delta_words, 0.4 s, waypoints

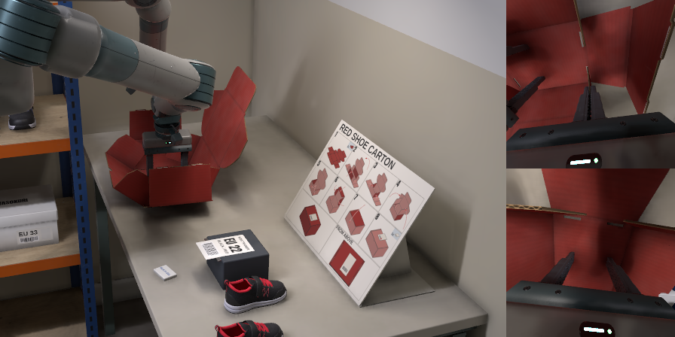R -220 882 1802, -3 99 12, -96 0 -27, 79. L -200 808 1966, 28 96 7, -25 1 97, 3. Base. Camera 898, 1 42 91, 100 -3 0

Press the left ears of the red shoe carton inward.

R right 1 down 10 near 2 tipaway 0 open 1 L left 34 down 30 near 11 cw 1 tipleft 2 open 1 B500500500
